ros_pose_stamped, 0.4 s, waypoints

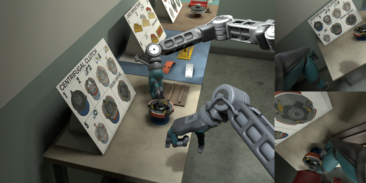R 495 -274 71, -10 99 -8, 0 -8 -100, 22, tips 15 21 124, 15 72 125, 7 43 74, -10 40 66. L 468 118 159, 0 0 -100, -95 30 0, 56, tips 15 2 124, 15 -95 126, 6 -44 74, -10 -40 66. Base. Camera 656 793 802, -6 -84 -55, -100 7 1
right_pose: {position: {x: 0.4948, y: -0.2744, z: 0.0707}, orientation: {x: -0.735, y: -0.035, z: 0.036, w: 0.676}}
right_gripper: {position: 0.0217}
right_thumb: {thumb_x: 0.0148, thumb_y: 0.0213, thumb_z: 0.1241}
right_index: {index_x: 0.0145, index_y: 0.0725, index_z: 0.1254}
right_middle: {middle_x: 0.0066, middle_y: 0.0434, middle_z: 0.0744}
right_ring: {ring_x: -0.0104, ring_y: 0.0405, ring_z: 0.0658}
left_pose: {position: {x: 0.4680, y: 0.1178, z: 0.1590}, orientation: {x: -0.592, y: 0.806, z: 0.002, w: 0.001}}
left_gripper: {position: 0.0559}
left_thumb: {thumb_x: 0.0153, thumb_y: 0.0017, thumb_z: 0.1240}
left_index: {index_x: 0.0149, index_y: -0.0950, index_z: 0.1256}
left_middle: {middle_x: 0.0062, middle_y: -0.0435, middle_z: 0.0744}
left_ring: {ring_x: -0.0098, ring_y: -0.0402, ring_z: 0.0661}
base: {forward: 0.0000, left: 0.0000, turn_left: 0.000}

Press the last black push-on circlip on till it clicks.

right_pose: {position: {x: 0.4971, y: -0.2758, z: 0.0716}, orientation: {x: -0.736, y: -0.036, z: 0.035, w: 0.676}}
right_gripper: {position: 0.0178}
right_thumb: {thumb_x: 0.0147, thumb_y: 0.0214, thumb_z: 0.1241}
right_index: {index_x: 0.0160, index_y: 0.0660, index_z: 0.1244}
right_middle: {middle_x: 0.0066, middle_y: 0.0435, middle_z: 0.0737}
right_ring: {ring_x: -0.0104, ring_y: 0.0405, ring_z: 0.0659}
left_pose: {position: {x: 0.4690, y: 0.1176, z: 0.1594}, orientation: {x: -0.592, y: 0.806, z: 0.003, w: 0.002}}
left_gripper: {position: 0.0552}
left_middle: {middle_x: 0.0063, middle_y: -0.0435, middle_z: 0.0745}
left_ring: {ring_x: -0.0098, ring_y: -0.0402, ring_z: 0.0658}
base: {forward: 0.0001, left: 0.0000, turn_left: 0.000}
